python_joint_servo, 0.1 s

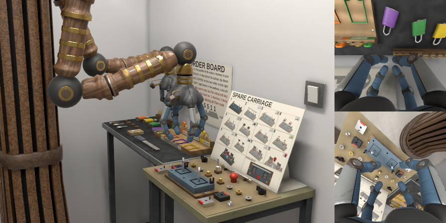R joints 13 -19 -1 130 0 -111 -97, 374 -304 184, 0 0 -100, 10 100 0, 78, tips 0 -49 179, 49 0 179, 0 48 179, -48 0 179. L joints 9 16 3 83 2 -89 -56, 701 343 120, 17 -1 -99, -69 71 -13, 24, tips 0 22 179, 22 0 179, 0 -22 179, -22 0 179. Torso joints 679. Base. Camera -354 -1538 598, 46 86 -23, 88 -47 0
right.servo_j([0.233, -0.324, -0.014, 2.264, -0.003, -1.937, -1.693])
right.gripper.move(0.078)
right.move_thumb(0.000, -0.049, 0.179)
right.move_index(0.049, 0.000, 0.179)
right.move_middle(0.000, 0.048, 0.179)
right.move_ring(-0.048, 0.000, 0.179)
left.servo_j([0.149, 0.284, 0.044, 1.444, 0.035, -1.559, -0.986])
left.gripper.move(0.024)
left.move_thumb(0.000, 0.022, 0.179)
left.move_index(0.022, 0.000, 0.179)
left.move_middle(0.000, -0.022, 0.179)
left.move_ring(-0.022, 0.000, 0.179)
torso.move(0.679)
base.move(0.000, 0.000, 0.000)

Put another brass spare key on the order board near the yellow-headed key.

right.move_middle(0.000, 0.049, 0.179)
left.servo_j([0.212, 0.314, 0.067, 1.379, 0.034, -1.511, -1.072])
left.gripper.move(0.023)
